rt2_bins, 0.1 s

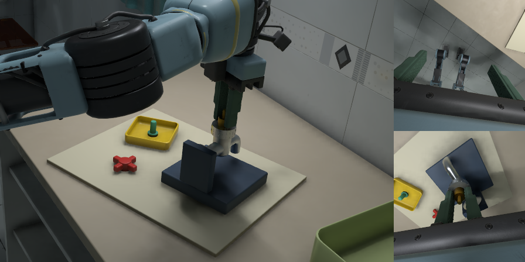R 570 -491 141, 0 0 -100, -33 -94 0, 20. L 427 7 290, 0 0 -100, 0 -100 0, 110. Base. Camera -211 -945 603, 73 48 -48, 59 -80 10

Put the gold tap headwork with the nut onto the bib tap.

0 128 128 128 128 128 128 255 128 128 128 128 128 128 0 128 128 128
